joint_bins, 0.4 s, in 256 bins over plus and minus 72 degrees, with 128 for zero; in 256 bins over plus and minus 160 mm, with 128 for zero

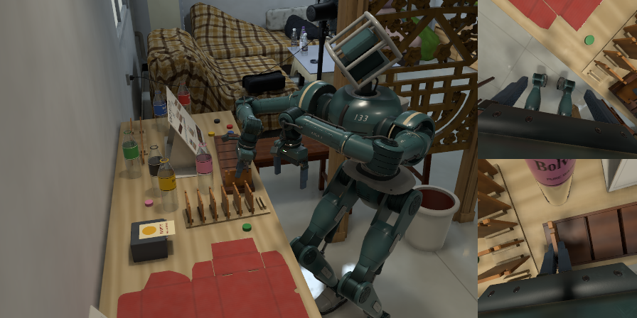R joints 58 65 -59 130 -116 100 87, 398 -286 76, 26 -15 -95, -49 -87 0, 5. L joints 105 20 -86 97 105 -97 79, 413 26 206, 0 0 -100, 0 -100 0, 110. Torso joints 300. Base. Camera 1281 943 971, -51 -71 -48, -80 60 -4

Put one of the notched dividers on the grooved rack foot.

128 128 128 128 129 127 128 52 128 128 128 128 128 128 128 255 128 128 128 128
